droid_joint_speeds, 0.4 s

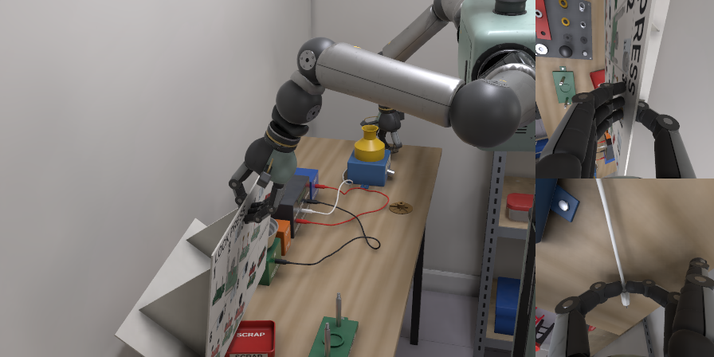R joints 64 86 -114 75 -45 7 142, 270 -690 18, -7 -4 -100, 52 -86 0, 3, tips 0 -12 128, 23 92 138, 0 8 130, -23 90 139. L joints 138 73 -125 111 -74 4 -61, 550 418 400, 41 -5 -91, 90 -11 42, 0, tips 0 9 144, 23 -7 146, 0 -7 146, -23 -7 146. Torso joints 848. Base. Camera 336 1607 1056, 13 -89 -44, -99 -13 -4

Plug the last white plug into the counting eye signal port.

[0.04, 0.05, 0.04, 0.05, -0.07, -0.03, -0.02, 1.00, 0.000, 0.000, 0.000, 0.000, 0.004, -0.002, 0.000, 0.000, 0.000, 0.000, -0.003, 0.003, 0.00, 0.00, 0.00, 0.00, 0.00, 0.00, 0.00, 1.00, 0.000, 0.000, 0.000, 0.000, 0.000, 0.000, 0.000, 0.000, 0.000, 0.000, 0.000, 0.000, 0.000, 0.000, 0.000, 0.000]
